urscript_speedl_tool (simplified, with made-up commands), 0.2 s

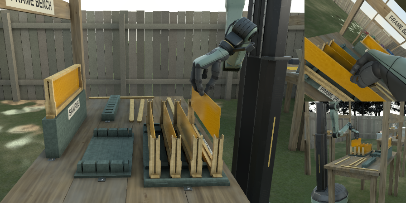R 191 210 958, -8 100 2, -99 -8 -9, 0, tips 20 46 148, 30 63 150, 8 63 150, -14 49 72. Base. Camera 440, 0 26 97, 100 0 0

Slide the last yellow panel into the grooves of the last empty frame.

speedl(in_tool([0.006, -0.011, 0.136, -0.02, 0.01, 0.00]), a=5)
rq_move(255)
set_thumb([0.000, 0.000, 0.000])
set_index([0.000, 0.000, 0.000])
set_middle([0.000, 0.000, 0.000])
set_ring([0.000, 0.000, 0.000])
set_base([0.000, 0.000, 0.00])
